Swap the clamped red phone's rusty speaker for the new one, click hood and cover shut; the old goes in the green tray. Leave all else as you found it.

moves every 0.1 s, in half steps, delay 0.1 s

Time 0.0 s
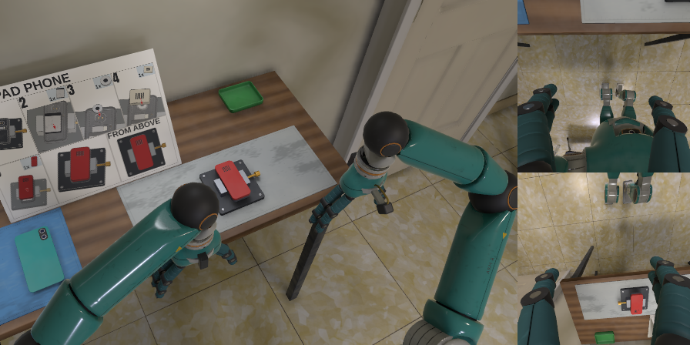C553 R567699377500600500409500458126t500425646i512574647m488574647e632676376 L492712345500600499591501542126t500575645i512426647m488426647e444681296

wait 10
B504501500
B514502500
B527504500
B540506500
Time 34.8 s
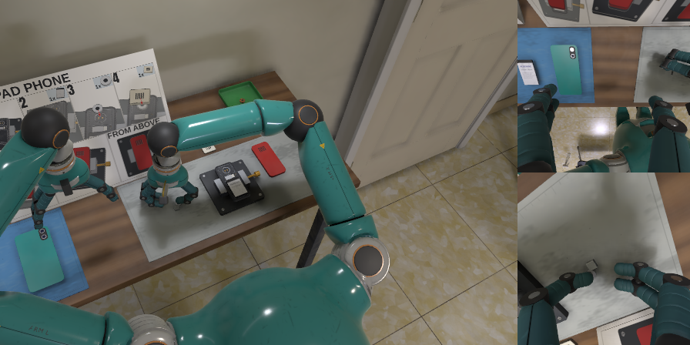C553 R473749408500600500400500496026t500478630i512521631m488521631e545690427 L430712377500600499591500542126t500575645i512426647m488426647e402688318

R514494508
hold
hold
hold
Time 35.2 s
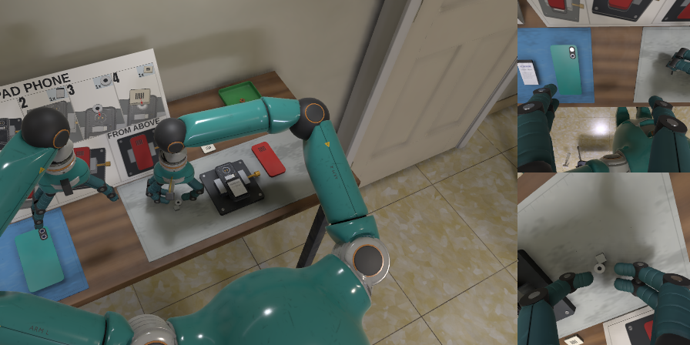C553 R476748410500600500400500496026t500478630i512521631m488521631e548690428 L430712377500600499591500542126t500575645i512426647m488426647e402688318

hold
R501502498500522500500e503488495
R502504496500538500500
R501512498500528500500
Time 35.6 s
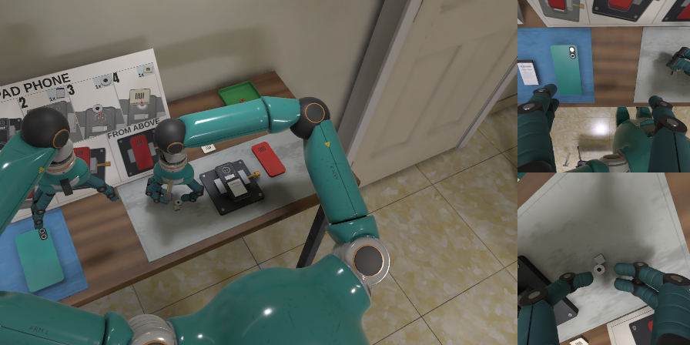C553 R476748409500600500400500507026t500478630i512521631m488521631e548689428 L430712377500600499591500542126t500575645i512426647m488426647e402688318

R500518500
R500514500
hold
hold
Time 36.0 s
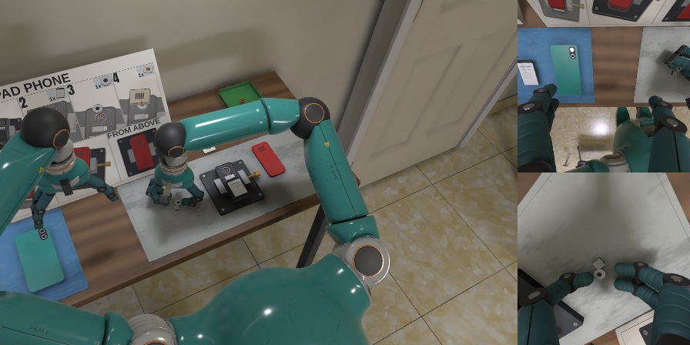C553 R476751409500600500401500515026t500478630i512521631m488521631e548689428 L430712377500600499591501542126t500575645i512426647m488426647e402688318

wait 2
Rt500506500i500494500m500494500
hold
Rt500506500
Ri500494500m500494500
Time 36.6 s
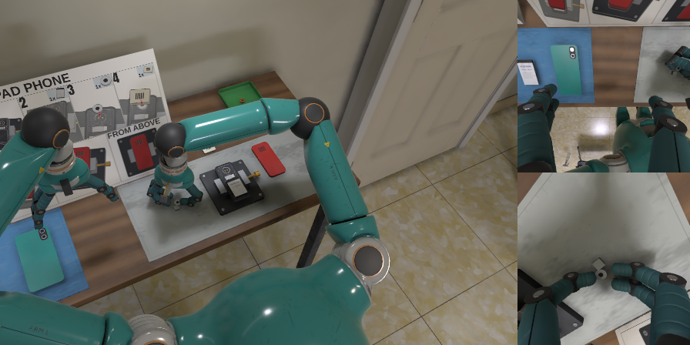C553 R476751409500600500401500515017t500483630i512517631m488516631e548689428 L430712377500600499591500542126t500575645i512426647m488426647e402688318

Rt500502500i500494500m500494500
Rt500503500i500494500m500494500
Rt500504499i500494499m500494499
Rt500504499i500494499m500494499
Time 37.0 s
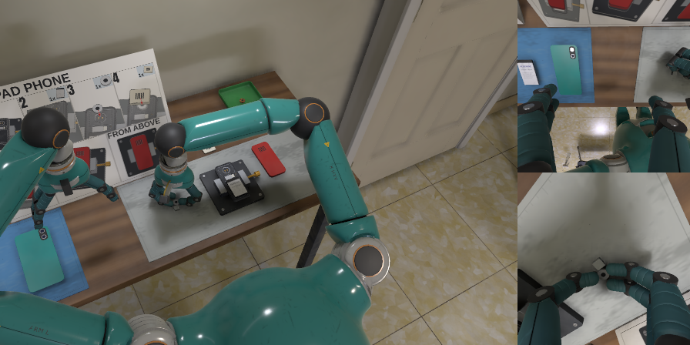C553 R476751409500600500401500515007t500486630i512510631m488510631e548689428 L430712377500600499591500542126t500575645i512426647m488426647e402688318

Rt500500499i500499499m500499499
Rt500502498i500498498m500498498
R500502500t500503497i500497498m500498498
hold
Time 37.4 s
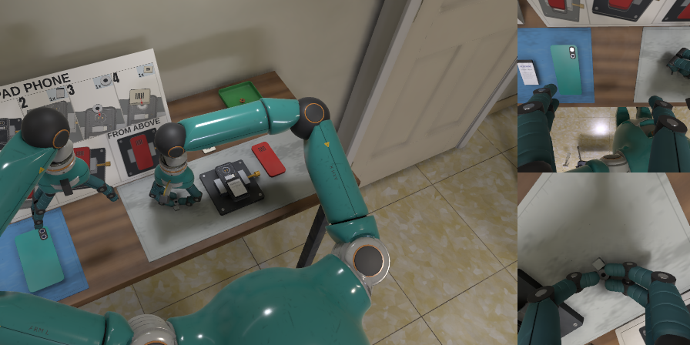C553 R476751409500600500401500515006t500486630i512509631m488509631e548689428 L430712377500600499591500542126t500575645i512426647m488426647e402688318

R500500500
hold
R500498500
R500494500
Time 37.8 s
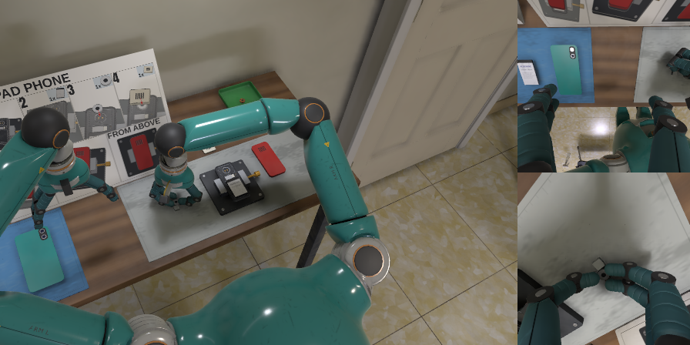C553 R476751409500600500401500515006t500486629i512509631m488509631e548690428 L430712377500600499591500542126t500575645i512426647m488426647e402688318

R500488500
R500478500
R504462502
R506444506502498501500
